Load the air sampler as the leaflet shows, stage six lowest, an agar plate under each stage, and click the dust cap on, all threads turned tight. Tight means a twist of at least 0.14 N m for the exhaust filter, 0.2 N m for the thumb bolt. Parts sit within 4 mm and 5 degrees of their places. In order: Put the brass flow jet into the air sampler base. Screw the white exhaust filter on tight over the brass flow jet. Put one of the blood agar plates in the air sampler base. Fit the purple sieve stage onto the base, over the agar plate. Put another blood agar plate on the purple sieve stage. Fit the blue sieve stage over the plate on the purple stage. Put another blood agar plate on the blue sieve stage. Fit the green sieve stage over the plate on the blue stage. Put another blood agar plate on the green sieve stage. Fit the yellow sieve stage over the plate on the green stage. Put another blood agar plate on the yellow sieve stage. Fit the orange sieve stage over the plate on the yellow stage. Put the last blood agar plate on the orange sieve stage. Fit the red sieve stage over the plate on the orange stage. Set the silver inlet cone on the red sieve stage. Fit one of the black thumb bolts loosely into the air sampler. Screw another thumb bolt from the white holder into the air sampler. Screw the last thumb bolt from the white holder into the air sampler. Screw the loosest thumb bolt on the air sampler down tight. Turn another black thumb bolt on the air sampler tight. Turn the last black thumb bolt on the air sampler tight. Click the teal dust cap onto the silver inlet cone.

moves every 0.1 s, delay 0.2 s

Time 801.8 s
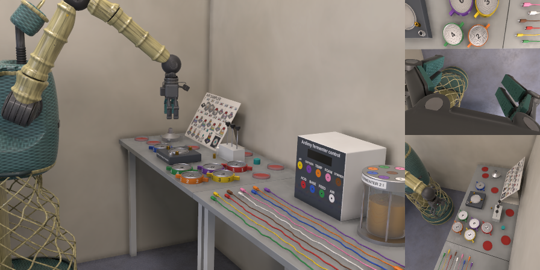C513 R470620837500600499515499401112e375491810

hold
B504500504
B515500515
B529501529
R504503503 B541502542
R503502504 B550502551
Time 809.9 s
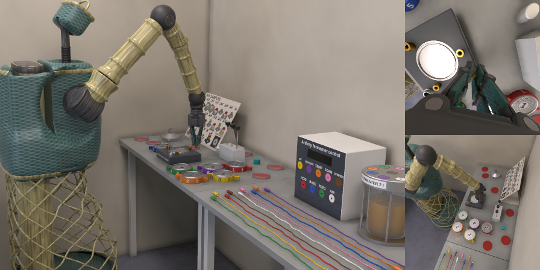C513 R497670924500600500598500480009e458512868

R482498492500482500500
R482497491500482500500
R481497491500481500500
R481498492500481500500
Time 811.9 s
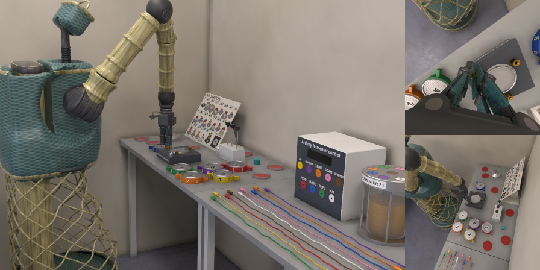C513 R460667906500600500540500592009e456504846

hold
hold
hold
hold
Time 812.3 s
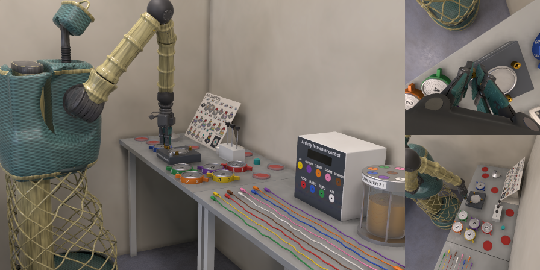C513 R459667906500600500538500592009e457504845

hold
R506500498
R513502495
R517505494
R517507494
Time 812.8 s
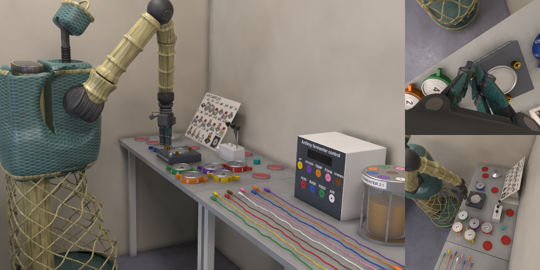C513 R460667906500600500538500592009e457505845

R510508497
R503509499
R500509500
R500509501
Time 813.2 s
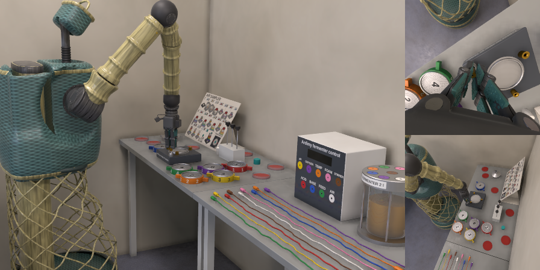C513 R467670903499600500538500592009e461508842

R500508500
R500507500
R499507500
R499506500
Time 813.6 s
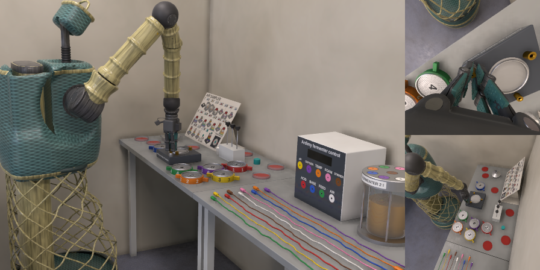C513 R467674903500600500538500592009e462509847

R500504500
hold
hold
R500502500499500500515
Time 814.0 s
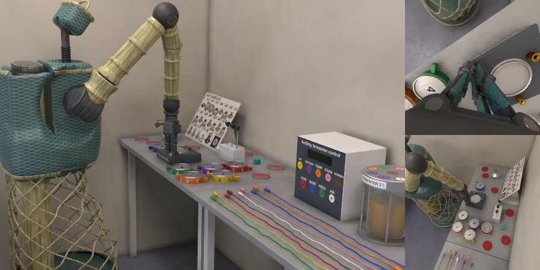C513 R467676903500600500538500592009e462510849

hold
hold
hold
R500494500
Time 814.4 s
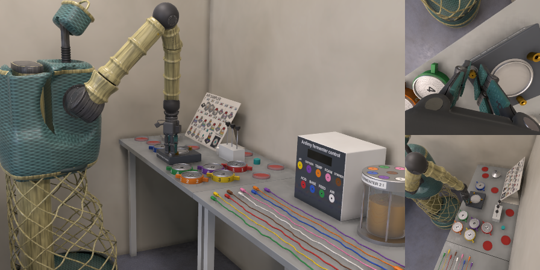C513 R467676903500600499538501592024e462510850

R500485501
R503480504500503500522
R510479509500510500500
R515484514500515500500
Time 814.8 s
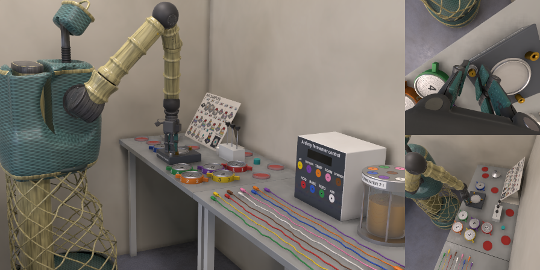C513 R467674903500600499538501592024e462509847

R517493516500518500500
R518498517500519500500
R519499517500519500500
R519499516500519500500
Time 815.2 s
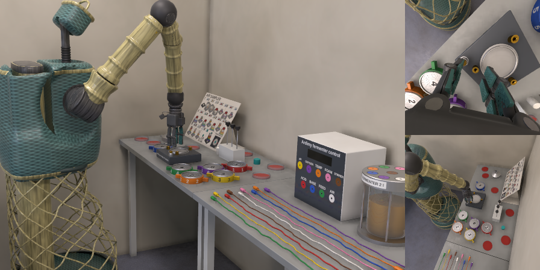C513 R473667909500600500556500583046e460507845

R519499516500519500500
R518499517500518499500
R518499517500518499500
R518498517500519500500
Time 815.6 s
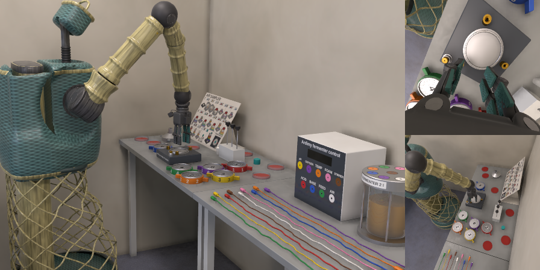C513 R481667916499600499578501563046e461509851

R519498517500519500500
R519499517500519500500
R518499517501518499500
R518499516500518499500
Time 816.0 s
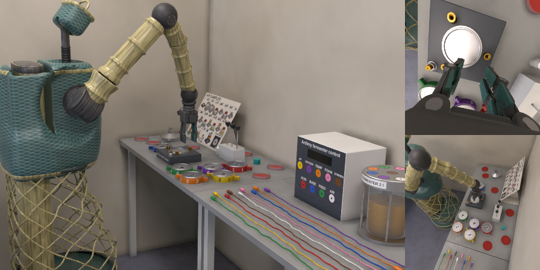C513 R489666923500600499592501538046e461511858

R518498516500519500500
R519499517500519500500
R519499517500519500500
R518499517500518500500
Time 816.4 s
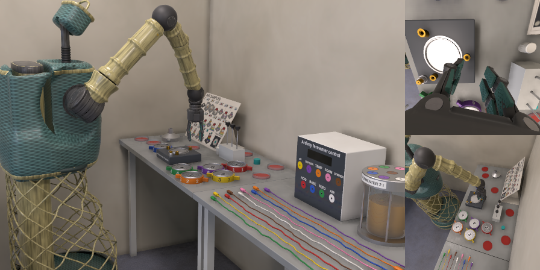C513 R497666931500600499599500510046e460513865

R518498516500518499500e501507514
R519498516500519499500e500507514
R519499516501519500500e499508517
R518500517501519500500e498509518
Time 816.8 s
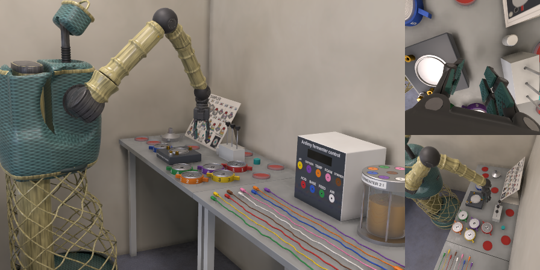C513 R506665938500600499598500482046e460516872

R518499517500519500500e498509518
R518498516500518500500e499510518
R519498517500518499500e499510518
R519499517500519499500
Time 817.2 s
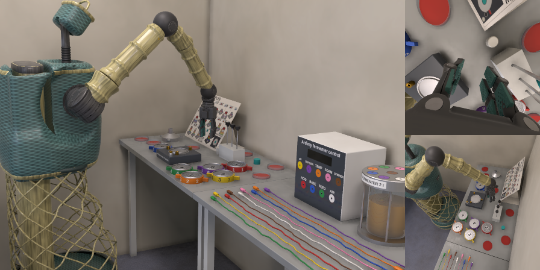C513 R514665945500600500589500454046e460520880

R519500516500519500500
R518501516500519500500
R518503517500519499500
R515510514500515499500
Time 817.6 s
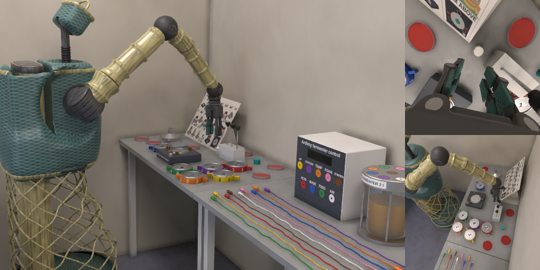C513 R522664953500600499572500431046e460526888

R510519510501510500500
R506522504501506500500
R502518501
R500510501
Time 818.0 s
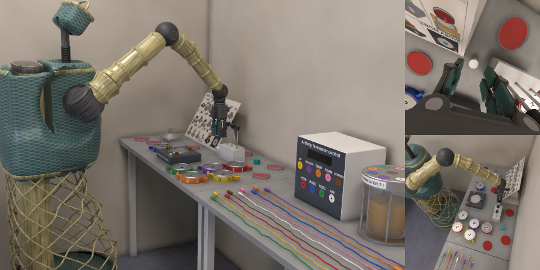C513 R529669959500600500555500416046e461533895

R499503500
hold
hold
hold
